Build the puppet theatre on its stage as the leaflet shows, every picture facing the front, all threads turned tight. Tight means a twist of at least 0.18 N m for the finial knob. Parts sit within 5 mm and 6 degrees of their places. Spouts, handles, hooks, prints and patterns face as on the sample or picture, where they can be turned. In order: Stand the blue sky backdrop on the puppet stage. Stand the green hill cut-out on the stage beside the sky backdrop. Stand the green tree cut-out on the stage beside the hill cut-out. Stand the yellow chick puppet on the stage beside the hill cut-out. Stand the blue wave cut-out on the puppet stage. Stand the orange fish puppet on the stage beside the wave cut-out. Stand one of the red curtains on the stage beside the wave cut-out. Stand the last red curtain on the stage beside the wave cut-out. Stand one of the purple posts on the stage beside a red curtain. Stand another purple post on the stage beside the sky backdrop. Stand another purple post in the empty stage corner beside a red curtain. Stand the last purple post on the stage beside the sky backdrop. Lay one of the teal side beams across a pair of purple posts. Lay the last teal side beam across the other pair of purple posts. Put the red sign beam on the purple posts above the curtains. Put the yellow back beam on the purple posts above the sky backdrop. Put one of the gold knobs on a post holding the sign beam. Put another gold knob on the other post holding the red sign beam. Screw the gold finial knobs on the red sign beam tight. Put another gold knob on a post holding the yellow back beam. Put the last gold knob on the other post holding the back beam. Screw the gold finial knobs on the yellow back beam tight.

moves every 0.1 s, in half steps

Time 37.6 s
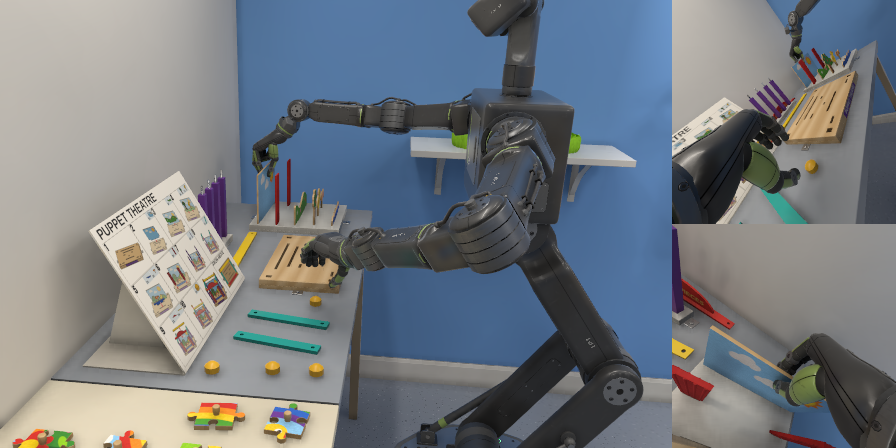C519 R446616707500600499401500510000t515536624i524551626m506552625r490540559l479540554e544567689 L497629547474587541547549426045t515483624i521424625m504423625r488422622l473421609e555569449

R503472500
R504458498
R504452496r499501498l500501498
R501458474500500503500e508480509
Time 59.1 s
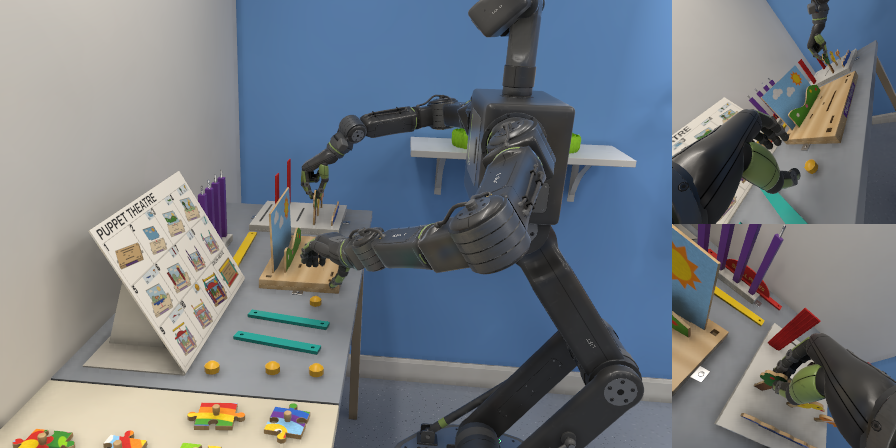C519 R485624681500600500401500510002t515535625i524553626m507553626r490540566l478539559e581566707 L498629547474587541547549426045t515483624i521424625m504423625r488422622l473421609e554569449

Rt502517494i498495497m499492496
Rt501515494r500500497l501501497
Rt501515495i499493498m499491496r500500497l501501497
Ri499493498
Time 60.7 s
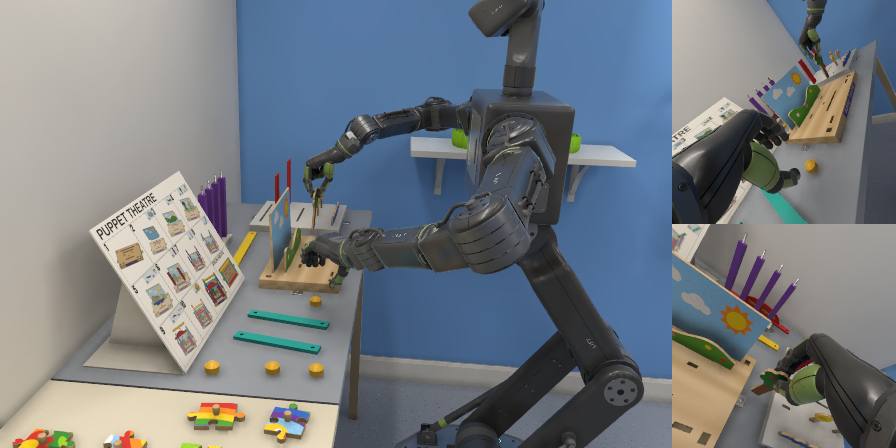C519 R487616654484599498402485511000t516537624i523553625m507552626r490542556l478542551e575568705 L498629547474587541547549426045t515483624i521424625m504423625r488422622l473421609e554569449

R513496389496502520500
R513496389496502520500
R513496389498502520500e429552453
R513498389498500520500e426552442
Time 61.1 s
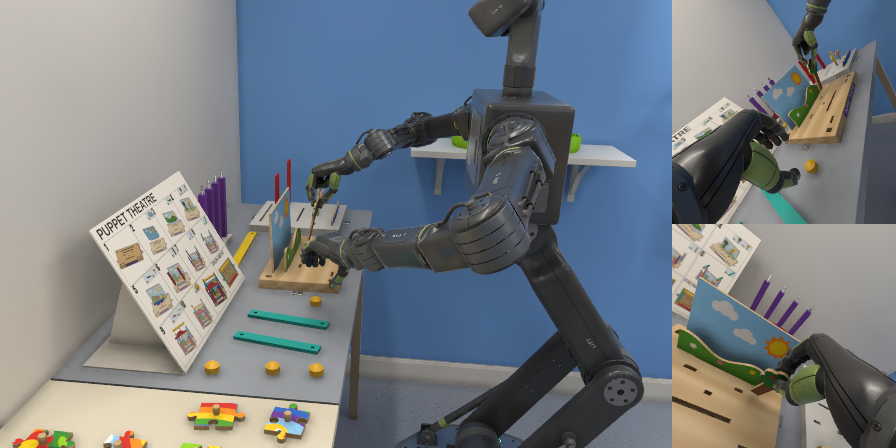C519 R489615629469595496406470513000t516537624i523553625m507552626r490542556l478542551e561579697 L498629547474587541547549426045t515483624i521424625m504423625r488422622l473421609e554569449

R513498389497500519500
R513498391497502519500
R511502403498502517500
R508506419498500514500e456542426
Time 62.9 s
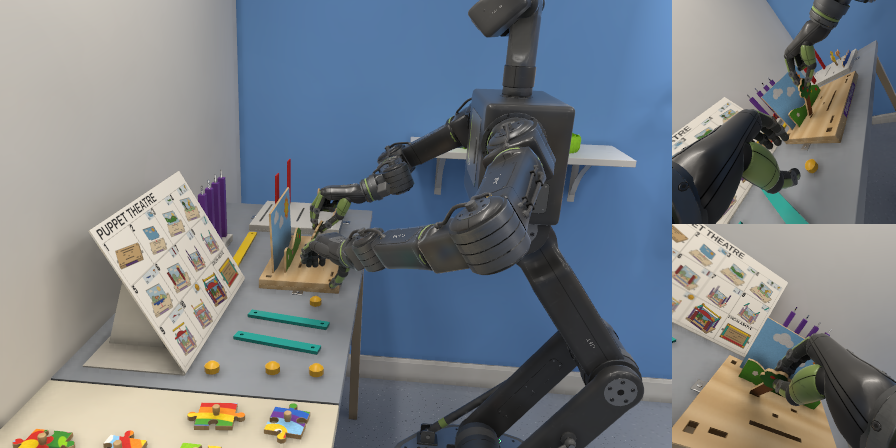C519 R491620598451587494413452515000t516537624i523553625m507552626r490542556l478542551e544597674 L498629547474587541547549426045t515483624i521424625m504423625r488422622l473421609e554569449

R500496503504500511500
R501498501504498511500
R504508501
R507516501
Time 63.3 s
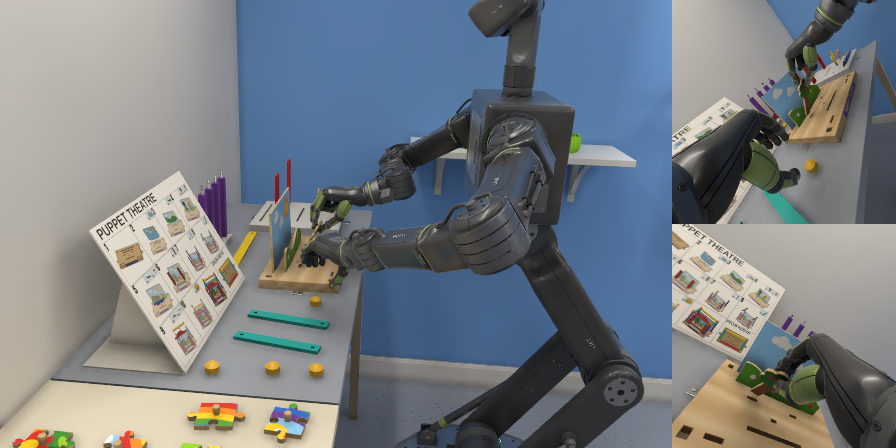C519 R491620598445584496417446513000t516537624i523553625m507552626r490542556l478542551e545598674 L498629547474587541547549426045t515483624i521424625m504423625r488422622l473421609e554569449

R510512501
R509506502
R506500502498500496500
R499498504498500490500
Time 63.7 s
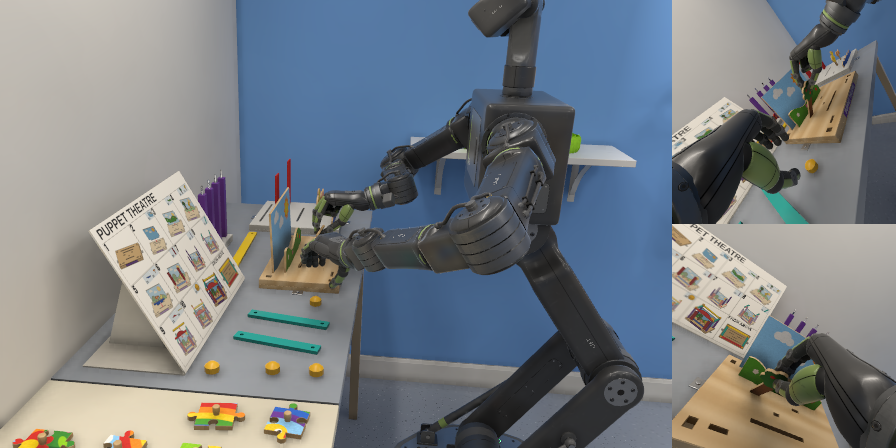C519 R492622598446584495416447513000t516537624i523553625m507552626r490542556l478542551e546599674 L498629547474587541547549426045t515483624i521424625m504423625r488422622l473421609e554569449

R485494505502498480500e482476503
R473490503505498470500e469464499
R467490501505498467500
R466494496507498468500
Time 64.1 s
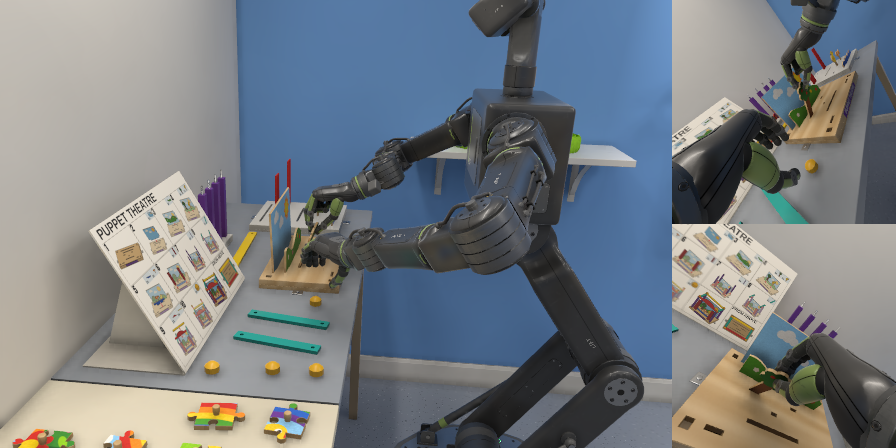C519 R487621599464593497407464511000t515537624i523553625m507552626r490542556l478542551e541593673 L498629547474587541547549426045t515483624i521424625m504423625r488422622l473421609e554569449

R467496495507498474500
R470500495507498480500
R476502494505500486500t500515495i499495498r500501499
R483502495502500491500
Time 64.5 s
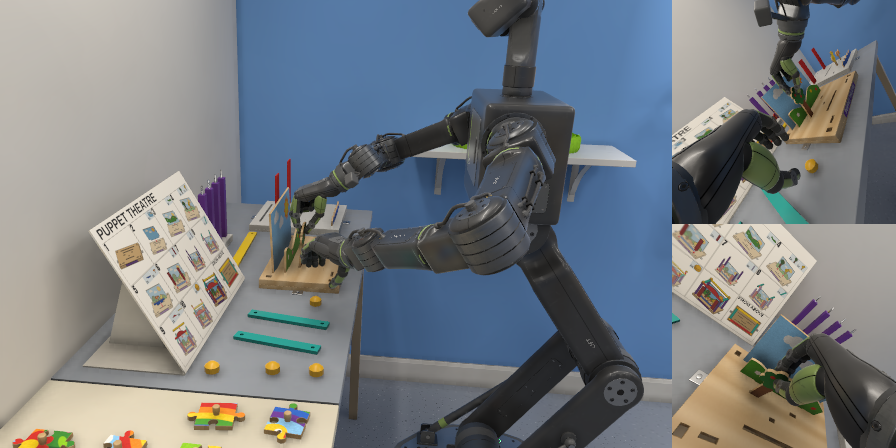C519 R481622597480598502402480509000t515537624i523553625m507552626r490542556l478542551e535589669 L497629547474587541547549426045t515483624i521424625m504423625r488422622l473421609e554569449

R493502499
R499498501
hold
hold
R501502501t500511496i499496498m498493496
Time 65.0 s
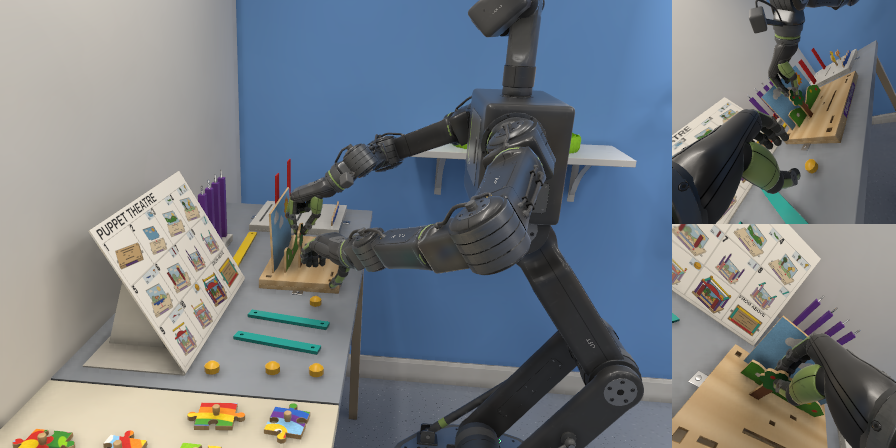C519 R480622597481598502402481508000t515538624i523553625m507552626r490543556l478542551e535589668 L498629547474587541547549426045t515483624i521424625m504423625r488422622l473421609e555569449

R501504501t500504499i500498499m499498499
Rt500499500i500501500m500501500
R501496501t500497500i500503500m501503500
R503482503t500495500i500505500m501505500
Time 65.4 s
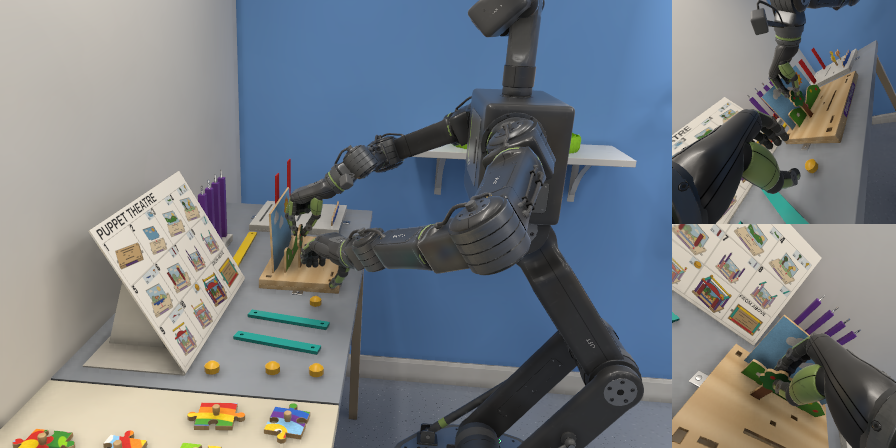C519 R479623597481598502402481509004t515536624i524555625m507554626r490543556l478542551e535589668 L498629547474587541547549426045t515483624i521424625m504423625r488422622l473421609e555569449

R503464505t500490500i500510500m500512499r500498504l500499504
R504456525501500499500t500494500i500508500m499510499r500499503l500499503e497472519
R506456551t500498500m499506499r500498507l501498506e511468542
R509466583498500496500r500499504l500499503e537472567
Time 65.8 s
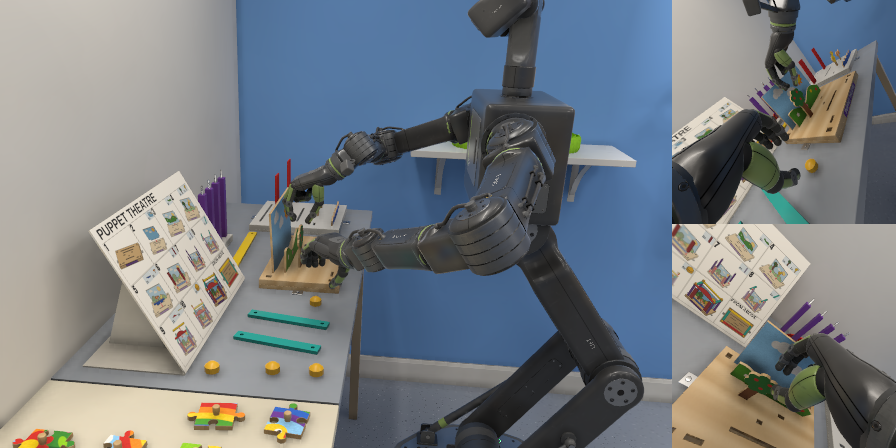C519 R480614602482598503402482508021t515528624i524564625m507565625r490541560l478540555e535584672 L498629547474587541547549426045t515483624i521424625m504423625r488422622l473421609e555569449

R511476606500500494500m500499500l500500503e556474582
R510482616500500494500r500500502l500500502e568470584
R510482616498500493500r500500502e574466579
R510482616498502493500r500500502e578468569
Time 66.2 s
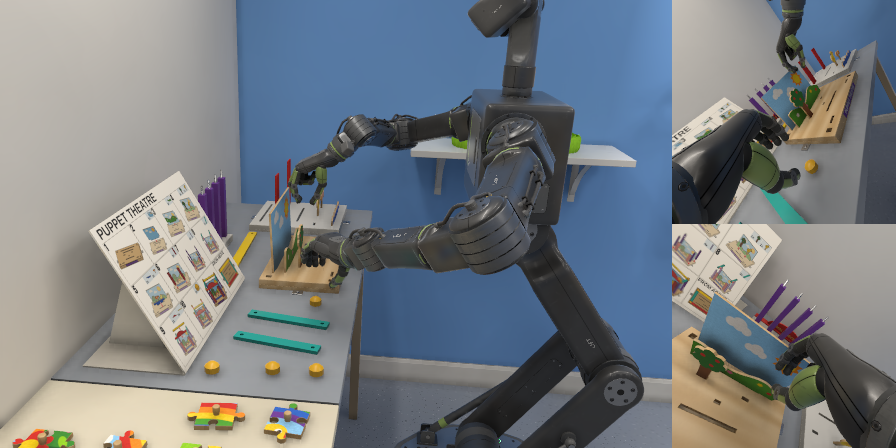C519 R482610627487599502401487509020t515529624i524564625m507564625r490540564l478540558e550578691 L498629547474587541547549426045t515483624i521424625m504423625r488422622l473421609e555569449

R510484616500502494500r500500502l501500501e582462564
R510494616500500494500r500500502
R510500616500500494500
R509512614500500494500
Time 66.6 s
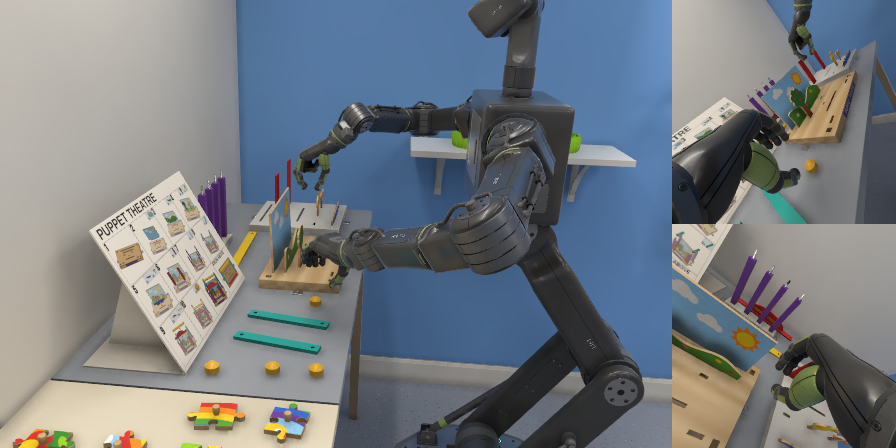C519 R484609653491600502401491509020t515529624i524564625m507564625r490540566l479539559e568570703 L498629547474587541547549426045t515483624i521424625m504423625r488422622l473421609e555569449

R507520613500500494500
R508526611498502496500
R508528611498502496500
R510528613500500494500
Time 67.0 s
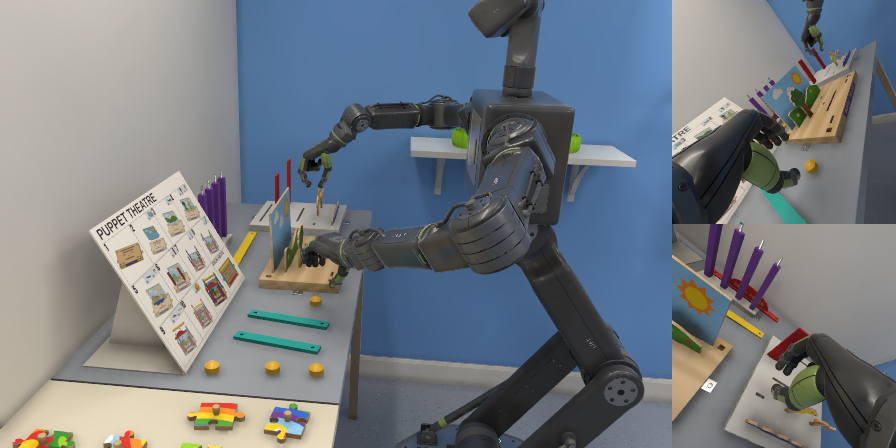C519 R486615678496600501401495510020t515529624i524564625m507564625r490540566l479540559e582566707 L498629547474587541547549426045t515483624i521424625m504423625r488422622l473421609e554569449

R508528609500500494500
R508530600
R508534585500500497500
R506542551
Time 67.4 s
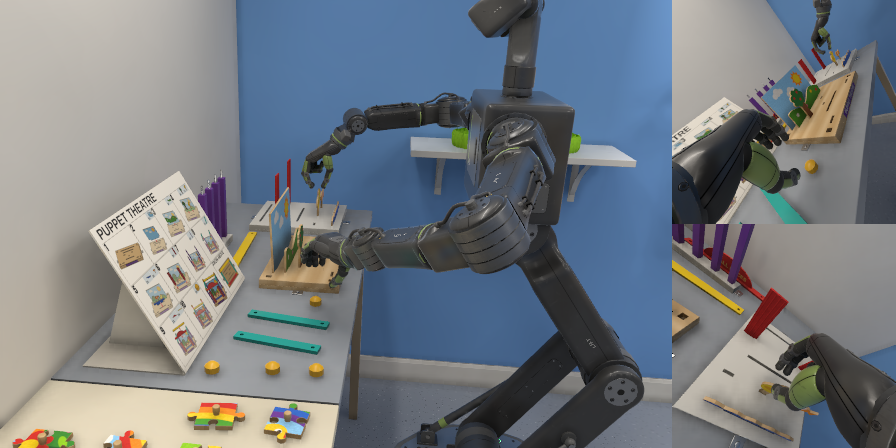C519 R487622700499600500400499510020t515529624i524564625m507564625r490540566l479540559e587564708 L498629547474587541547549426045t515483624i521424625m504423625r488422622l473421609e554569449

R503550518501500499500
R501544501
R501534499
R503516497
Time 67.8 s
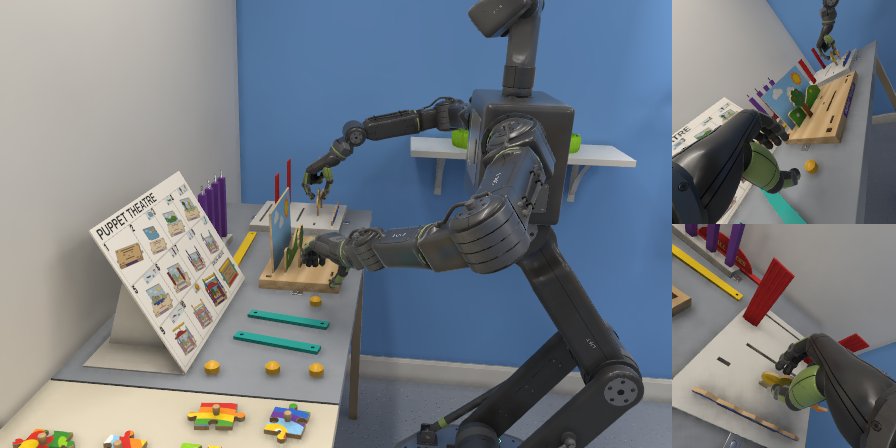C519 R487632703500600500400500510020t515529624i524564625m507564625r490540566l479540559e586567708 L498629547474587541547549426045t515483624i521424625m504423625r488422622l473421609e554569449

hold
hold
R501498499
Rt500504500i500496500m500496500
